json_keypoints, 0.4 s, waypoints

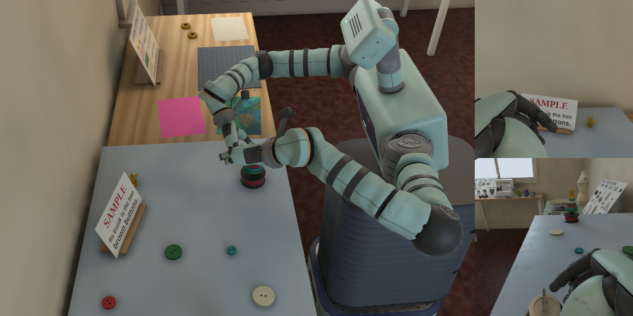R 478 55 96, -68 24 -69, 34 94 0, 28, tips 12 11 105, 12 67 106, 5 36 62. L 533 221 252, 19 -72 -67, -97 -26 0, 33, tips 13 -8 105, 12 -70 105, 5 -37 62. Base. Camera 579 1052 994, -4 -74 -67, -100 7 -1
{"right": {"points": [560.2, 26.4, 178.7, 470.4, 32.7, 95.8, 486.5, 77.9, 95.6], "thumb": [12.3, 11.2, 104.5], "index": [12.3, 67.3, 105.7], "middle": [5.3, 36.3, 61.8]}, "left": {"points": [509.9, 306.9, 331.9, 507.9, 214.0, 251.6, 558.6, 227.7, 251.7], "thumb": [12.8, -8.2, 104.5], "index": [12.4, -69.7, 105.4], "middle": [5.4, -36.9, 62.2]}, "base": [0.0, 0.0, 0.000]}

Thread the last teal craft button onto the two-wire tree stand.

{"right": {"points": [560.4, 26.5, 182.0, 470.6, 32.6, 99.0, 486.7, 78.0, 98.9], "thumb": [12.4, 11.1, 104.5], "index": [12.3, 66.6, 105.7], "middle": [5.3, 36.3, 61.9]}, "left": {"points": [509.7, 306.8, 332.1, 507.7, 213.9, 251.7, 558.5, 227.6, 251.8], "thumb": [12.8, -8.4, 104.5], "index": [12.4, -69.8, 105.4], "middle": [5.4, -36.7, 61.7]}, "base": [0.0, -0.1, 0.000]}
